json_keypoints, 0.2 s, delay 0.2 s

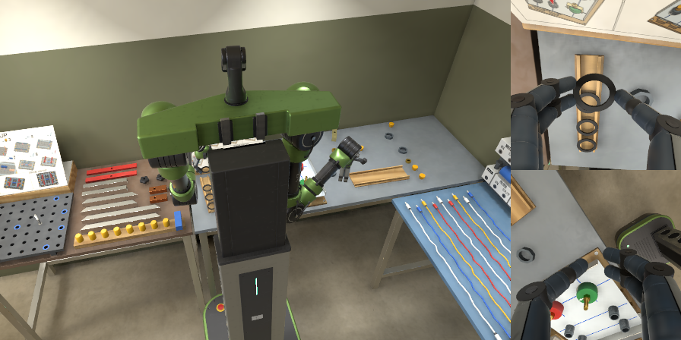R 241 -506 201, 0 0 -100, -88 47 0, 18, tips 0 -18 145, 12 17 147, -12 17 146. L 565 90 92, 1 0 -100, 1 -100 0, 43, tips 0 30 145, 12 -30 147, -12 -30 146. Base. Camera -907 151 1423, 72 -15 -68, -23 -97 -2
{"right": {"points": [241.0, -505.7, 321.2, 257.6, -514.7, 201.2, 224.5, -497.0, 201.1], "thumb": [0.0, -18.0, 145.3], "index": [11.5, 16.7, 146.5], "middle": [-11.5, 16.8, 146.0]}, "left": {"points": [564.3, 90.4, 211.9, 565.8, 58.8, 91.9, 565.2, 121.8, 91.9], "thumb": [0.0, 30.1, 145.0], "index": [11.5, -30.3, 146.5], "middle": [-11.5, -29.7, 146.4]}, "base": [0.0, 0.0, 0.000]}

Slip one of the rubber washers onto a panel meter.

{"right": {"points": [241.2, -506.1, 321.0, 258.0, -515.1, 201.0, 224.5, -497.2, 201.0], "thumb": [0.0, -17.7, 145.3], "index": [11.5, 17.3, 146.4], "middle": [-11.5, 16.6, 146.0]}, "left": {"points": [544.4, -27.0, 232.9, 535.5, -49.0, 112.9, 553.8, -4.8, 113.0], "thumb": [0.0, 24.8, 144.0], "index": [11.5, -24.8, 145.5], "middle": [-11.5, -25.1, 145.4]}, "base": [0.0, 0.1, 0.000]}
